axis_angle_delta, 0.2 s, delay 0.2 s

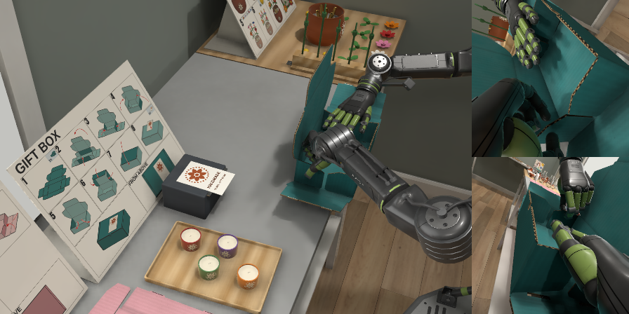R 510 -106 7, -6 44 -89, 29 86 41, 25, tips 54 104 74, 27 141 101, 4 148 108, -17 145 98, -40 123 84. L 576 100 54, 43 -1 -90, 1 100 -1, 7, tips 17 -31 106, 18 -63 108, 6 -44 76, -10 -40 62, -22 -40 57. Base. Camera 364 1099 948, 29 -70 -65, -92 -39 1

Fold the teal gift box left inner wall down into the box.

right position: -0.3 -0.2 -1.0; rotation: -0.21 0.97 -0.07 1.5; gripper: 2.7; thumb: 0.2 -0.1 0.1; index: 0.0 0.3 -0.4; middle: 0.0 0.5 -0.6; ring: -0.1 0.0 0.0; little: -0.1 -0.3 0.3
left position: -0.7 2.4 5.7; rotation: -1.00 0.02 0.01 2.2; gripper: 1.6; thumb: 0.0 0.7 0.1; index: 0.0 -0.4 0.0; middle: 0.0 0.0 -0.1; ring: 0.0 0.0 0.3; little: 0.0 0.0 0.1
base: 0.0 0.0 0.0
